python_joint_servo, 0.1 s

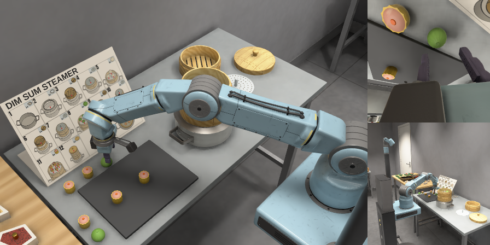R joints -28 73 7 46 -28 72 -25, 662 360 53, 0 0 -100, 64 -77 0, 55. Torso joints 535. Base. Camera -119 817 1085, 49 -51 -70, -72 -70 1
arm.servo_j([-0.497, 1.278, 0.122, 0.801, -0.481, 1.259, -0.444])
arm.gripper.move(0.055)
torso.move(0.535)
base.move(0.000, 0.000, 0.000)

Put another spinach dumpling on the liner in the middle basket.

arm.servo_j([-0.503, 1.324, 0.117, 0.718, -0.490, 1.304, -0.466])
